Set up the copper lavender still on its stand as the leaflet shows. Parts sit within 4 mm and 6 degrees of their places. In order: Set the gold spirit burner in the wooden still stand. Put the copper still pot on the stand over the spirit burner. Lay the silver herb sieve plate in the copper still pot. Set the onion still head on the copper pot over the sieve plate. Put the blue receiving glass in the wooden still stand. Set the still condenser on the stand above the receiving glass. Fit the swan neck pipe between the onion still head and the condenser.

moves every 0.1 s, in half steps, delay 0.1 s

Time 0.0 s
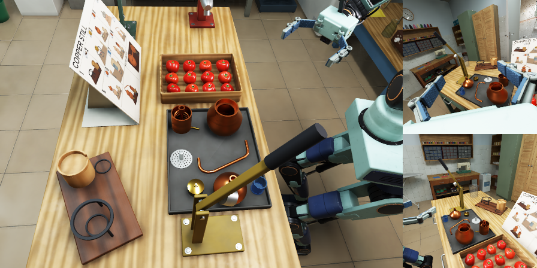C555 R582617407428506430430498572138e660543410

hold
B505502500
B516508500
B529513500
B535516500
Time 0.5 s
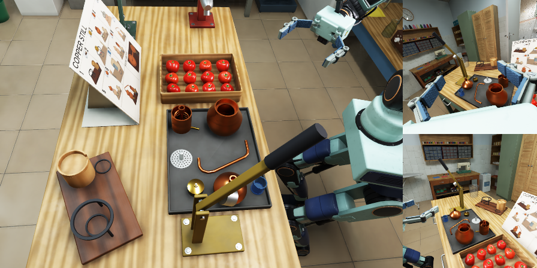C555 R576617405428506431430498572138e653543408

B531514500
B517508500
hold
hold
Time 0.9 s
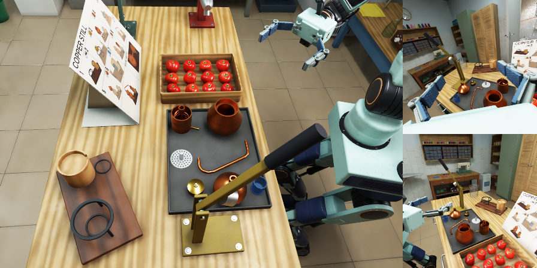C555 R565617402429507430430499572138e643543406

hold
hold
hold
hold
R500494500
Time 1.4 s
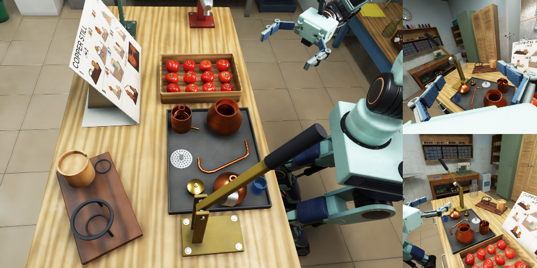C555 R567617402428506430430498572138e644543406

R500480500e499482497
R500464500e500464500
R500456500e500456500
R500456500e498458499
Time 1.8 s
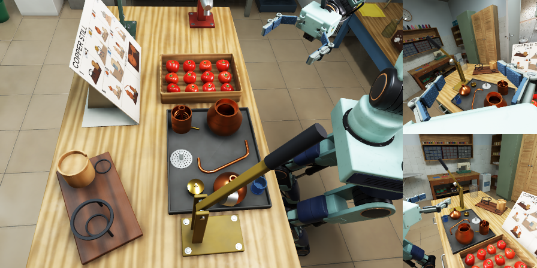C555 R566610402428507430430498572138e644536405

R500462500e501460506
R500476500e503472511
hold
R500500500
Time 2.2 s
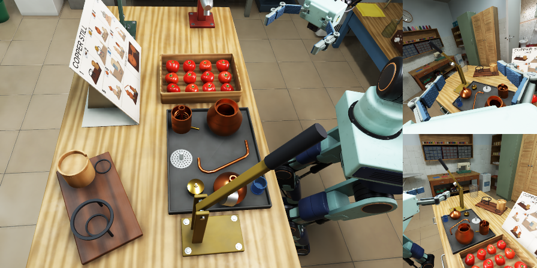C555 R566605402428506430430498572138e644530406

hold
hold
R487508490503502495460
R473518479506506490460
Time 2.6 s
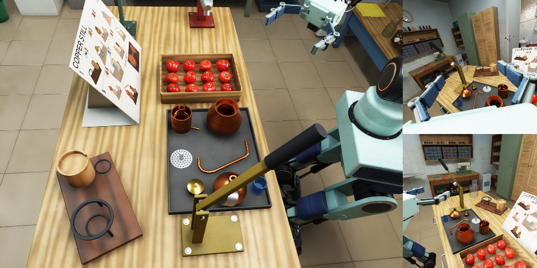C555 R566605402428507431430499572138e644530406

R454530464509510482460
R440542453512512477460
R432548446514514474460
R430550442515516472460
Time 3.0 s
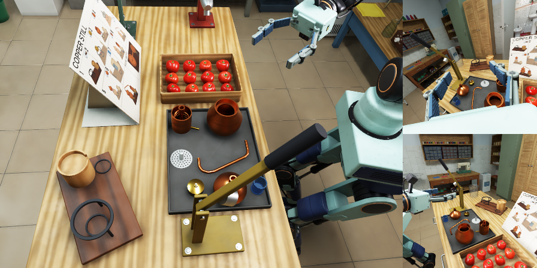C555 R555613394426522437436503577099e639527397

R430550442515516472460
R431550445517516473460
R431550445517516473471
R433552441515516472500
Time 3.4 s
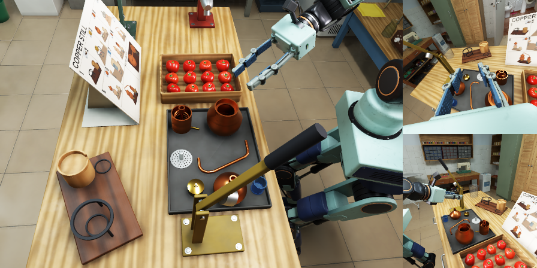C555 R540624381427545449445506584041e634525381

R438552437515516472500
R443552433517516473500
R451550424516518475500
R461546423515518476500e466510561
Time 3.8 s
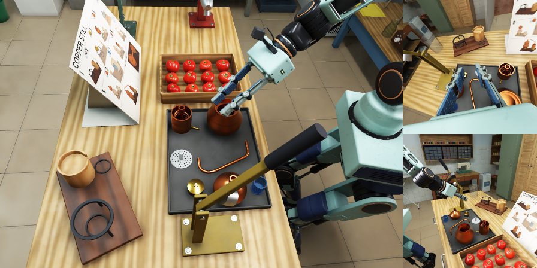C555 R526636367433565463456506590034e632526380

R477534439511514483500e463510555
R490522459506508490500
R499518464506506490500
R496518465505506492500
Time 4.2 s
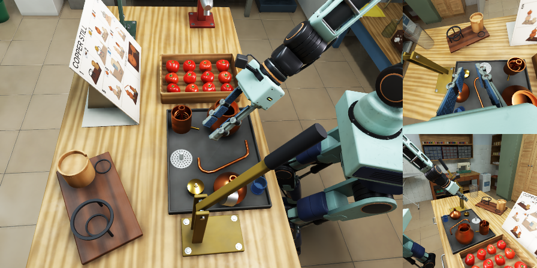C555 R522643353440576475466504594034e623528390

R494518468507506493500
R497520470506504494500e479502458
R497520479503504495500e482502461
R497518482502502497500e484502462
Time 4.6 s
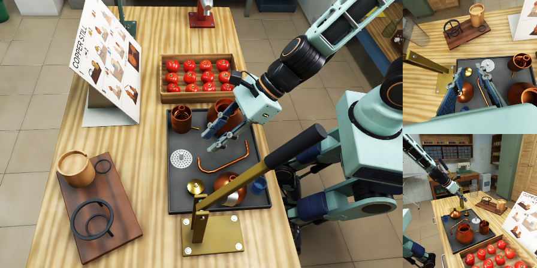C555 R521647347443579480470502595034e618528381

R496518483502502497500e485502464
R497518482502502497500e485504464
R496518483502502497500e485504467
R496518483502502497500
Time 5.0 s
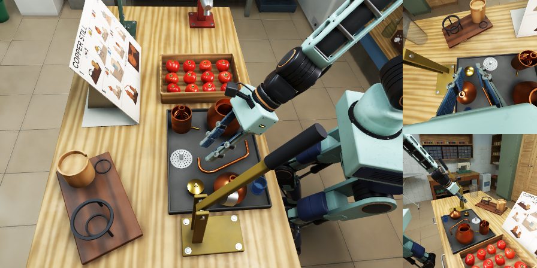C555 R520652344444581482471502596034e614529374

R496518483502502497500
R495524485504504498500
R494534487504502498500
R492538486502502497500
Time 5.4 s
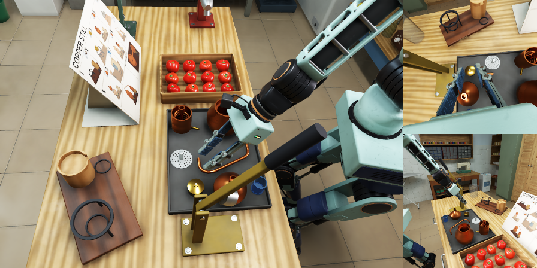C555 R519656341446583484473501596034e611530368

R490538489
R490538489
R491538492502500501500
R492532497
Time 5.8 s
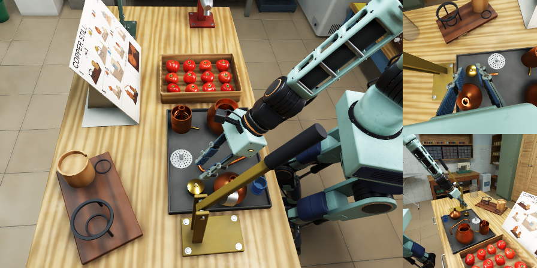C555 R517665338447583485474500596034e605534356

hold
R500502500
hold
hold
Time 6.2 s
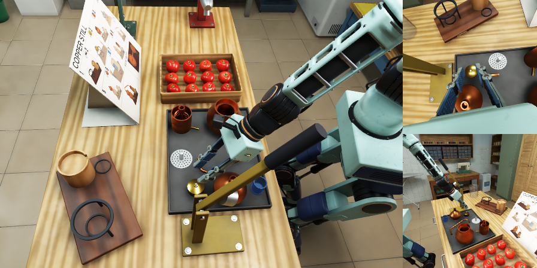C555 R516668338447583486474500597034e603537350

hold
R495522497501500498500
R492544495
R488556493
R488556493498500499500
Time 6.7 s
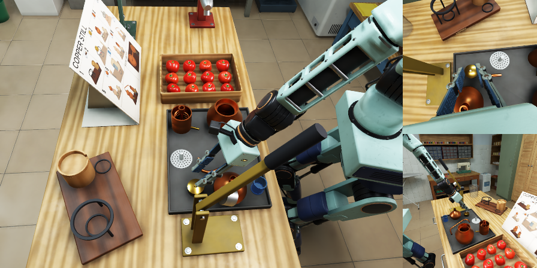C555 R515675337448584486474500597034e600540346

R489546495
R489532498
R497514498
hold
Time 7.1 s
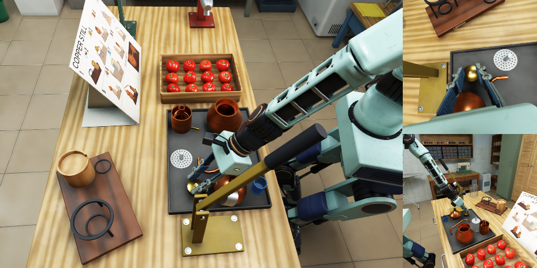C555 R513683336448584485474501597034e593549338

hold
R500502500500500500490
R500502500500500500490
R500502500500500500490
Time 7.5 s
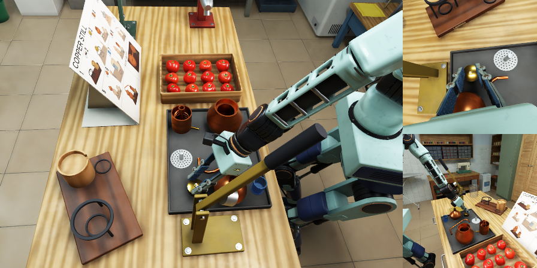C555 R513683336447584485474501596025e593549338

R500504500500500500490
R500504500501500498490
R502506501501500498481
hold
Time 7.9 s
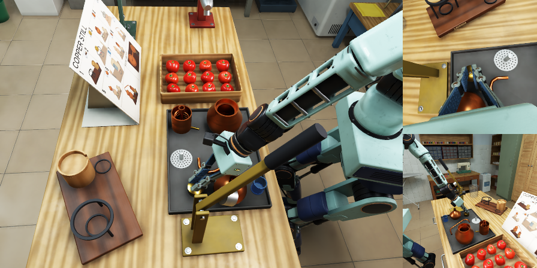C555 R513683336447584485474501596011e593549338

hold
hold
hold
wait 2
R500482500
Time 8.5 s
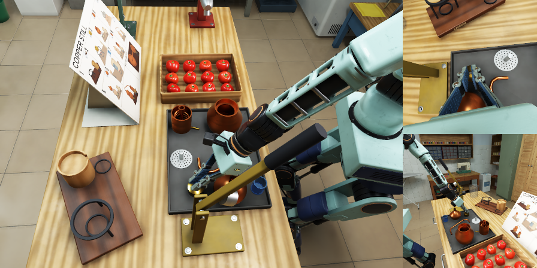C555 R513683336447584485474501596010e593549338

R494460499
R479444492
R466438486500498500500
R455444481500496500500
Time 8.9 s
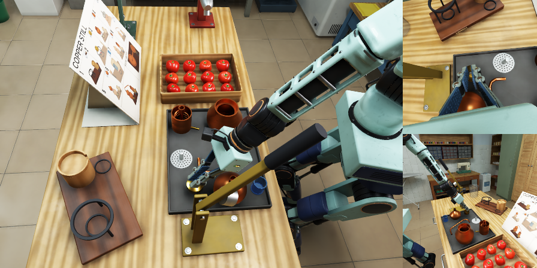C555 R510674335448584486474500596010e595542350

R447458479500496500500
R441472477497496501500
R437478472497494501500
R423478464497492501500
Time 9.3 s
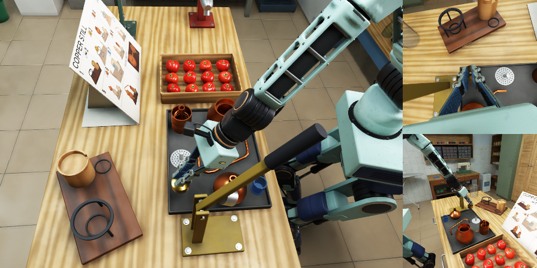C555 R498666330448584484471500596010e586543369

R409476457497492501500
R403478456497492501500
R403478456499492502500
R402476453499492502500
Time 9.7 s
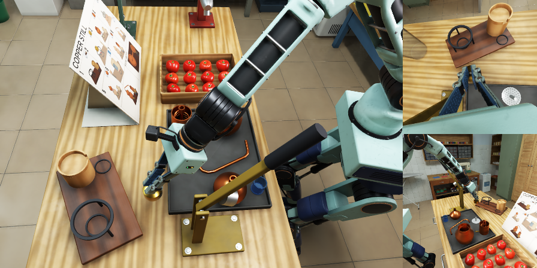C555 R481661323450585482466501594010e576552377

R402478453499492502500
R401480455498492503500
R407488456500492504500
R428512464500494504500
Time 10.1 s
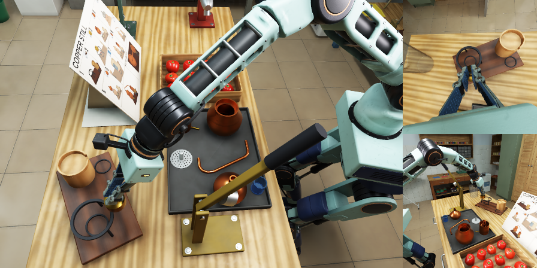C555 R457656312452585478460501592010e559575374

R450532474
R472540485500498504500
R488538493
R498522496
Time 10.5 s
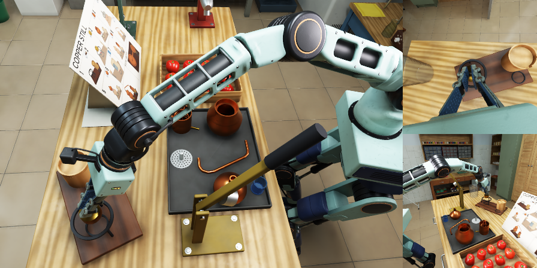C555 R448663308451584477458501591010e555586369

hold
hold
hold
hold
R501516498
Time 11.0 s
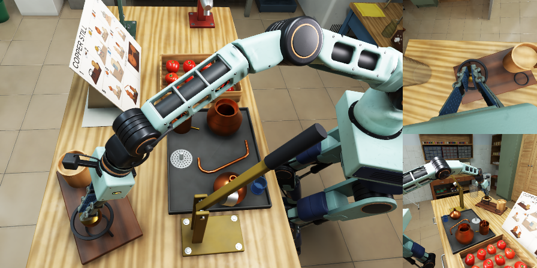C555 R447665307451584477458500591010e555586369

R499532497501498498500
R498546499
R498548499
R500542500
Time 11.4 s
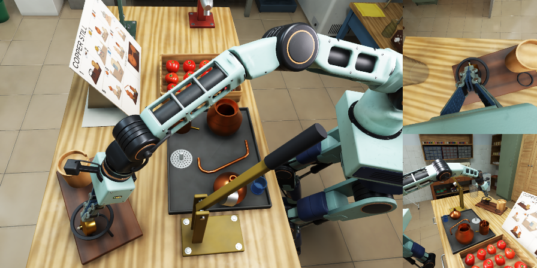C555 R447671307452584477457500590000e554590368

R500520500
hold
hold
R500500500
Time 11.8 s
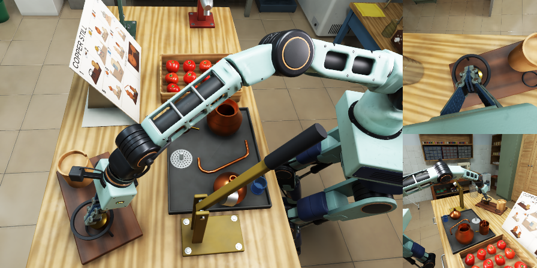C555 R447676307451584477457500590000e553593368

hold
R500500500500500500528
hold
hold
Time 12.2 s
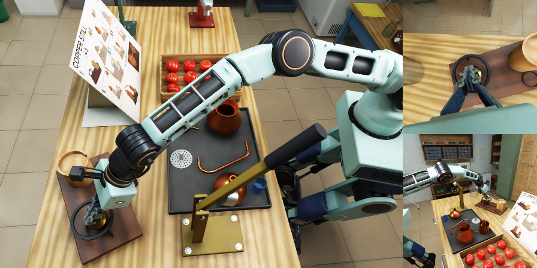C555 R447676307451584477457500590003e553593368

hold
hold
hold
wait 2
R502502501504500500500
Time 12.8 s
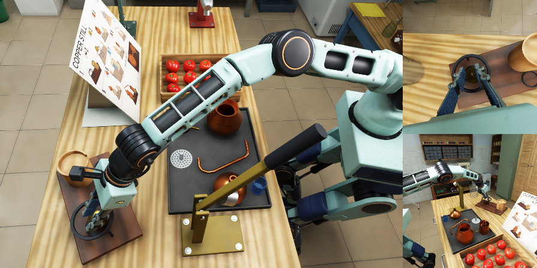C555 R447676307451584477457500590028e553593368

R503504502508500498500
R502504501511500497500
R503504502511500497500
R503504502510500499500
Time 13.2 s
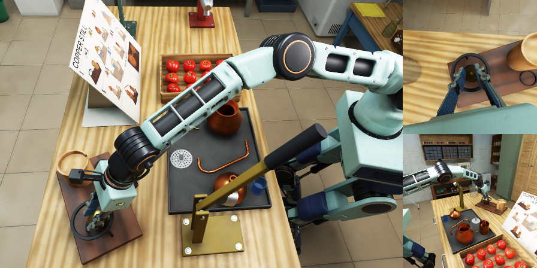C555 R448677307452586481457496590028e553593365

R503504502510500499500
R499508502
R497512501503500499500
R498510499
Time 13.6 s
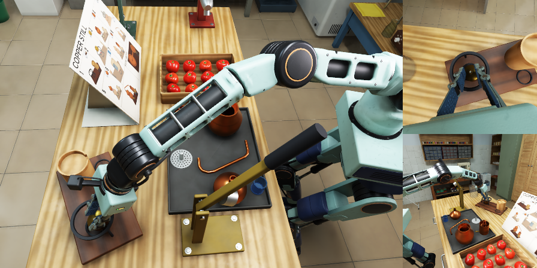C555 R448678308453587487457491590028e553595361

hold
hold
R501504498500500500490
R501504498500500500490
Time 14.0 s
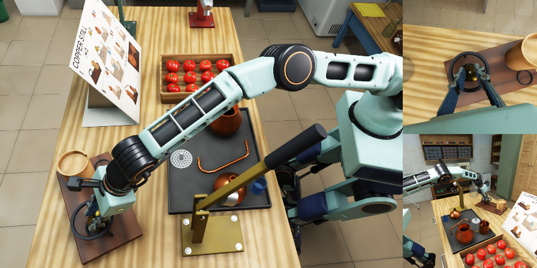C555 R448679308453587487457490590028e553596361

R500504500500500500490
R502504501501500498476
hold
hold
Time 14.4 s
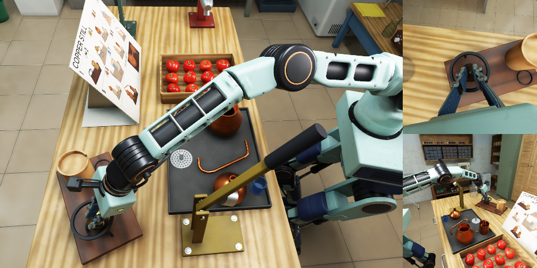C555 R448679308453587487457490590012e553596361

R499506502500500500500
hold
hold
hold
R500498500499500502500
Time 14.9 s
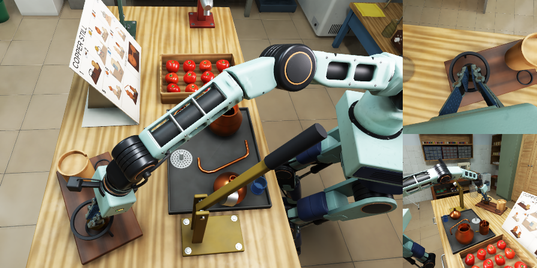C555 R448679308453587487457490590010e553596361

R500490500496500502500
R500490500493500503500
R500492500493500503500
R498496499492500505500
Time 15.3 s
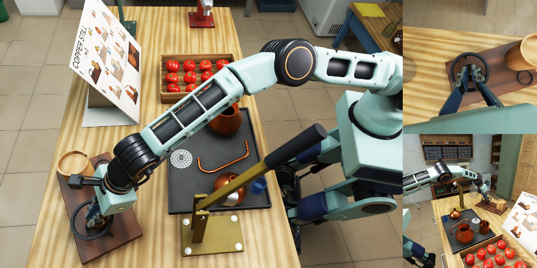C555 R448677308452586484457492590010e554593364

R500498500491500504500
R500500500491500504500
R500498500492500505500
R500498500492500505500
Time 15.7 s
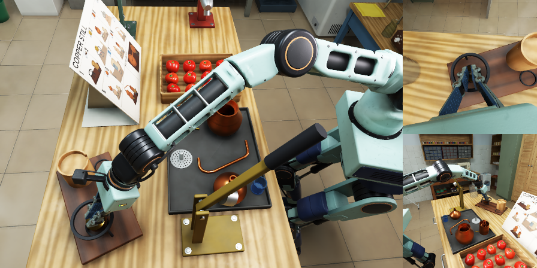C555 R448677308449584480457496590010e554591367

R500498500491498504500
R500500500491498504500
R500500500493500503500
hold
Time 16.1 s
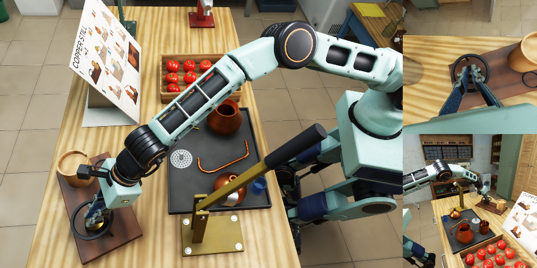C555 R448677308447580474457500590010e554589371

hold
R500498500
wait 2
R500506500
R497512501499500502500
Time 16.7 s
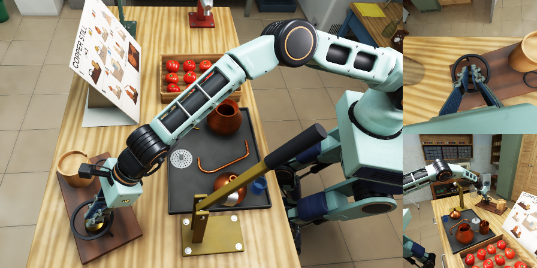C555 R448677307446580473457501590010e554589371

R497514501
R500512500
R502508501
hold
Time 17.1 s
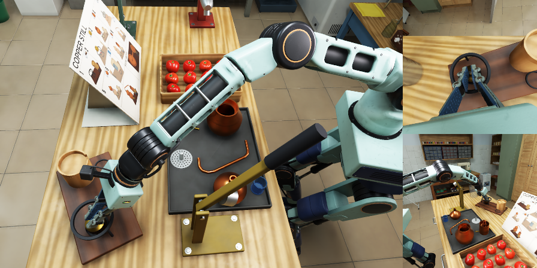C555 R448679308445579473457501590010e554590371

R500502500
hold
hold
R500502500500500500510
hold
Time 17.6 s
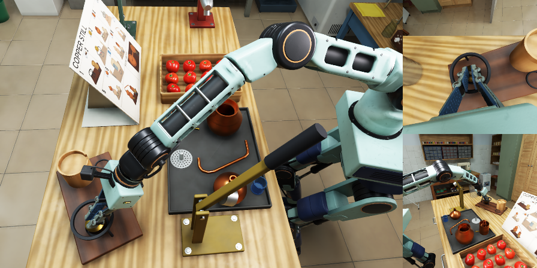C555 R448679308445579473457501590010e554590371

hold
hold
hold
hold
R507482504
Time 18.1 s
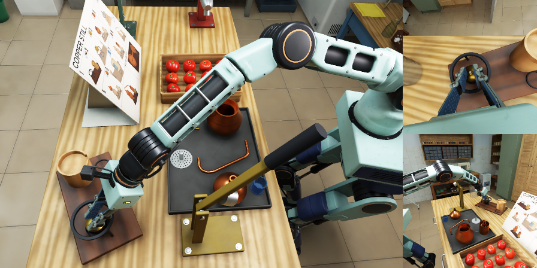C555 R448679308445579473457501590020e554590371

R517460511500502500540
R533438526500508500540
R551434539501514498540
R563442554500522500540
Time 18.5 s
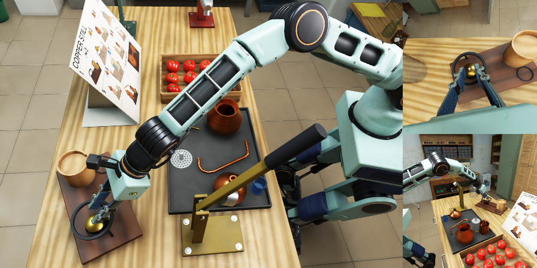C555 R455668313444579476462501593039e560575374

R573460565500530500540e570390475
R577476569501534498540e575402455
R578482572503536499537
R578484575503538499500
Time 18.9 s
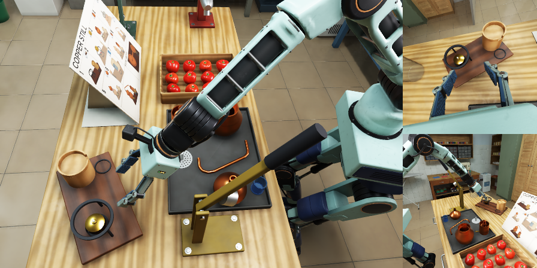C555 R471662328439579490485501599095e576553365

R580482576503538499500
R579482573503538499500
R579484573503540499500
R579486573503538499500
